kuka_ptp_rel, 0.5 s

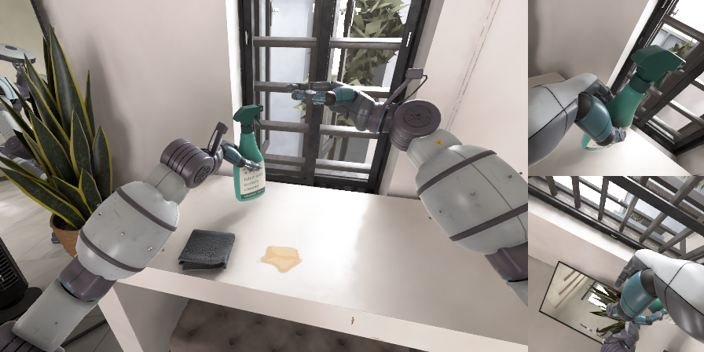R joints 90 24 -40 86 -68 39 -134, 850 84 1191, -31 94 13, 95 32 -2, 26, tips 21 25 153, 22 89 155, 9 55 93. L joints 67 34 -21 106 22 -63 93, 904 219 970, 57 -62 -53, -74 -68 0, 45, tips 21 -24 153, 29 -88 154, 5 -90 154. Torso joints 362. Camera 246 20 1335, 83 19 -52, 23 -97 0

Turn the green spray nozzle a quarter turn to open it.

R: PTP_REL {A1 1.23, A2 -9.76, A3 3.02, A4 -16.81, A5 7.57, A6 13.77, A7 -16.62}
R: GRIP(19.2)
R: SET_thumb({thumb_x 0.3, thumb_y 3.5, thumb_z -0.2})
R: SET_index({index_x 0.8, index_y -2.9, index_z -0.1})
R: SET_middle({middle_x 0.1, middle_y -0.4, middle_z -1.2})
L: PTP_REL {A1 -3.87, A2 7.53, A3 2.26, A4 5.50, A5 16.60, A6 4.45, A7 -8.88}
L: GRIP(30.7)
